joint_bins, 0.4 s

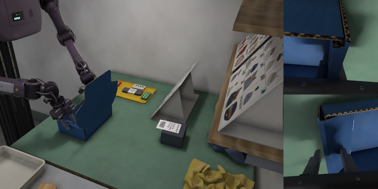R joints -9 15 -24 97 -19 -62 50, 416 -101 76, 30 14 -94, 3 99 15, 41. L joints -1 24 -39 85 -1 -49 44, 448 147 24, 44 -2 -90, 4 100 0, 9. Torso joints 932. Base. Camera 1091 -860 823, -32 80 -50, 92 39 4

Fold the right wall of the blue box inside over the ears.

164 151 46 97 216 149 122 93 128 128 128 128 128 128 128 0 128 128 128 128
